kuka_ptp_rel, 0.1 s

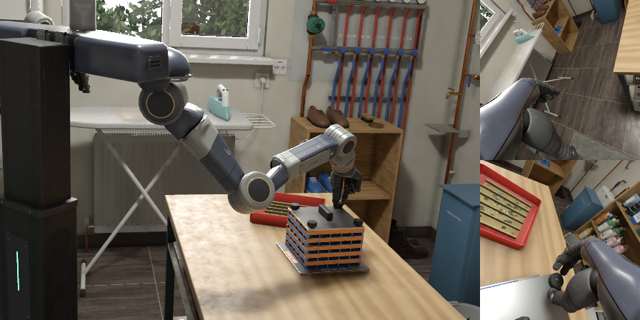R joints 60 49 -39 67 48 -74 -29, 557 -474 143, 0 0 -100, 99 12 0, 29, tips 15 25 124, 24 69 125, 6 69 125, -10 40 66, -21 39 60. L joints -94 -66 144 125 79 -113 18, 336 358 363, 0 0 -100, -100 0 0, 96, tips 15 12 123, 21 -106 124, 4 -106 125, -13 -107 122, -28 -104 102. Torso joints 657. Base. Camera -1060 -1127 746, 82 50 -28, 54 -84 6

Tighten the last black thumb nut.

R: PTP_REL {A1 1.23, A2 0.56, A3 0.39, A4 1.06, A5 2.23, A6 -2.72, A7 -3.01}
R: GRIP(32.0)
